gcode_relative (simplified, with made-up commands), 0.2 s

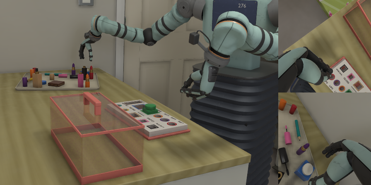R 287 -679 900, 0 0 -100, -10 -99 0, 63, tips 13 2 104, 20 77 106, 5 77 106. L 631 138 962, -11 -87 -48, -16 -46 87, 0, tips 10 -34 103, 18 -39 104, 3 -41 105. Base. Camera 1371 611 1195, -73 -63 -27, -66 75 4

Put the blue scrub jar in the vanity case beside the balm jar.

T1 G91 G1 X-1.3 Y-3.6 Z-6.5 A0.0 B0.1 C-0.5 S62.5
T2 G91 G1 X1.6 Y3.8 Z3.2 A0.6 B4.0 C3.1 S0.0
